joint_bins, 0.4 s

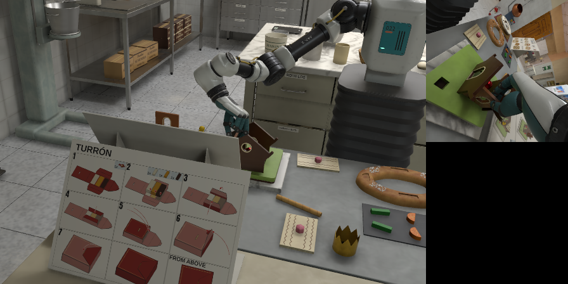R joints 34 41 73 81 -99 -102, 510 -408 110, 36 9 -93, -9 99 6, 3, tips 15 36 124, 24 53 126, 7 55 125, -10 43 56, -22 42 51. Torso joints 429. Base. Camera 1674 -39 730, -83 -31 -46, -38 92 5

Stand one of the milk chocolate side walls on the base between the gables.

128 128 128 128 128 128 27 126 112 132 130 139 131 129 136 131 128 128 128 128 128 128 128 128 128 128
